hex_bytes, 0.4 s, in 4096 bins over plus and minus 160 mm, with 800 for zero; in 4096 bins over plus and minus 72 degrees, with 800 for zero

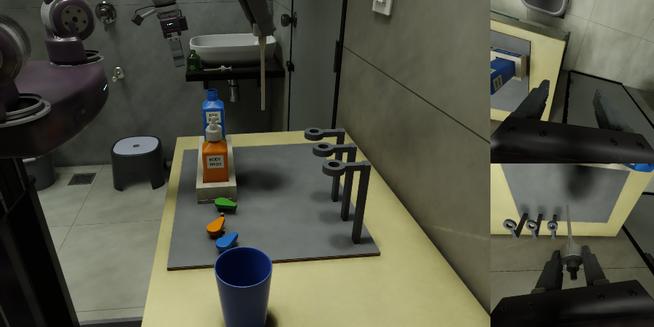R 31 114 767, 40 90 15, -34 0 94, 34. L -203 261 1162, 14 99 3, -17 0 99, 73. Base. Camera 1420, -1 47 88, 100 2 0

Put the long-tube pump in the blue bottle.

8C6CD475477880C6DBBF78048027FE800800800393800800800
